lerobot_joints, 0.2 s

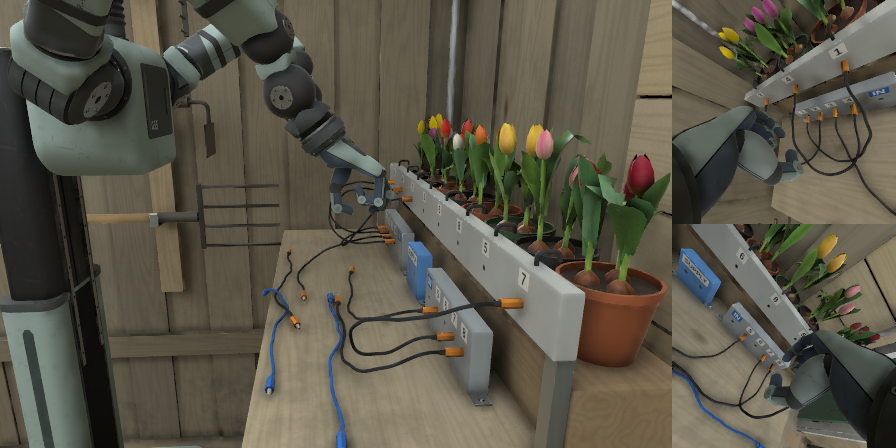R joints 145 41 25 127 37 18 -20, 479 -239 1035, 1 1 -100, 100 1 1, 13, tips 14 22 90, 14 57 91, 6 37 63, -8 34 56. L joints 132 30 41 121 70 13 30, 484 261 1031, 0 0 -100, -77 -64 0, 12, tips 14 -22 90, 14 -57 91, 6 -37 63, -8 -34 55. Torso joints 799. Base. Camera 405 -891 1198, 5 96 -26, 100 -6 -1
{"right_j1.pos": 144.5, "right_j2.pos": 41.2, "right_j3.pos": 25.4, "right_j4.pos": 127.4, "right_j5.pos": 37.0, "right_j6.pos": 17.6, "right_j7.pos": -20.3, "right_grip.pos": 16, "right_thumb_x.pos": 14.2, "right_thumb_y.pos": 21.6, "right_thumb_z.pos": 90.3, "right_index_x.pos": 14.3, "right_index_y.pos": 56.7, "right_index_z.pos": 91.3, "right_middle_x.pos": 5.6, "right_middle_y.pos": 36.8, "right_middle_z.pos": 62.5, "right_ring_x.pos": -8.3, "right_ring_y.pos": 33.9, "right_ring_z.pos": 55.6, "left_j1.pos": 132.5, "left_j2.pos": 29.7, "left_j3.pos": 40.8, "left_j4.pos": 120.5, "left_j5.pos": 69.9, "left_j6.pos": 12.8, "left_j7.pos": 30.5, "left_grip.pos": 15, "left_thumb_x.pos": 13.9, "left_thumb_y.pos": -22.3, "left_thumb_z.pos": 90.3, "left_index_x.pos": 14.2, "left_index_y.pos": -57.2, "left_index_z.pos": 91.3, "left_middle_x.pos": 5.6, "left_middle_y.pos": -36.7, "left_middle_z.pos": 62.7, "left_ring_x.pos": -8.3, "left_ring_y.pos": -33.5, "left_ring_z.pos": 55.1, "t1.pos": 798.7, "forward.pos": 0.0, "left.pos": 0.0, "turn_left.pos": 0.0}

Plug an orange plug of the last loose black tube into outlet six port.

{"right_j1.pos": 144.5, "right_j2.pos": 40.5, "right_j3.pos": 25.7, "right_j4.pos": 127.8, "right_j5.pos": 37.4, "right_j6.pos": 17.7, "right_j7.pos": -19.3, "right_grip.pos": 16, "right_thumb_x.pos": 14.6, "right_thumb_y.pos": 20.6, "right_thumb_z.pos": 90.8, "right_index_x.pos": 14.2, "right_index_y.pos": 56.6, "right_index_z.pos": 91.3, "right_middle_x.pos": 5.6, "right_middle_y.pos": 36.9, "right_middle_z.pos": 62.6, "right_ring_x.pos": -8.3, "right_ring_y.pos": 33.8, "right_ring_z.pos": 56.0, "left_j1.pos": 132.7, "left_j2.pos": 30.4, "left_j3.pos": 40.5, "left_j4.pos": 120.9, "left_j5.pos": 69.7, "left_j6.pos": 13.2, "left_j7.pos": 30.1, "left_grip.pos": 15, "left_thumb_x.pos": 13.8, "left_thumb_y.pos": -22.4, "left_thumb_z.pos": 90.3, "left_index_x.pos": 14.5, "left_index_y.pos": -57.7, "left_index_z.pos": 91.3, "left_middle_x.pos": 5.6, "left_middle_y.pos": -36.7, "left_middle_z.pos": 62.8, "left_ring_x.pos": -8.3, "left_ring_y.pos": -33.8, "left_ring_z.pos": 55.0, "t1.pos": 798.7, "forward.pos": -3.3, "left.pos": 9.9, "turn_left.pos": -0.1}
